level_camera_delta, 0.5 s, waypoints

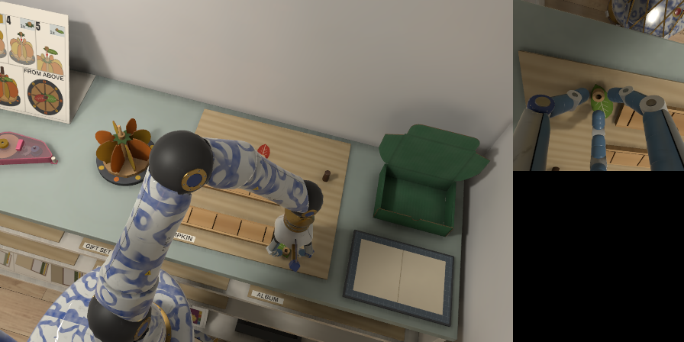R 154 1106 478, -1 100 1, -85 -2 53, 28, tips 0 -22 146, 19 11 147, -20 11 147. Base. Camera 1145, 6 85 53, 100 -7 0

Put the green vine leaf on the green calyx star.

R500516500t500500500i500500500m500500500 B500500500
